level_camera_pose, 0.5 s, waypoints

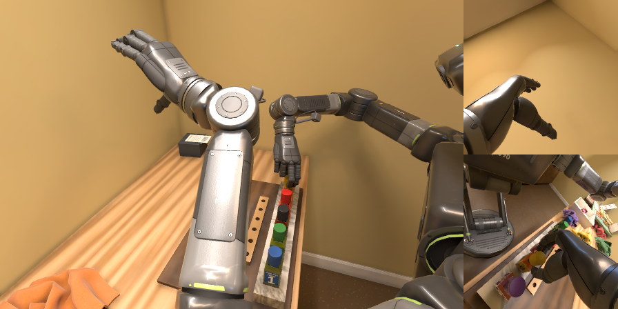R 171 432 601, 0 100 0, 1 0 -100, 37, tips 15 21 125, 24 72 125, 6 73 125, -10 40 66, -21 40 59. L -161 87 450, -74 34 58, 27 94 -21, 96, tips 15 12 123, 21 -106 124, 4 -106 125, -13 -107 122, -28 -104 102. Camera 574, -1 49 87, 100 2 0
R543608400500600500501500400037t500500500i500500500m500500500r500500500l500500500 L460522362426534558527594479096t500500500i500500500m500500500r500500500l500500500

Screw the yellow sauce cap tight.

R543608400499600500582501443028t500506500i500496500m500496500r500499499
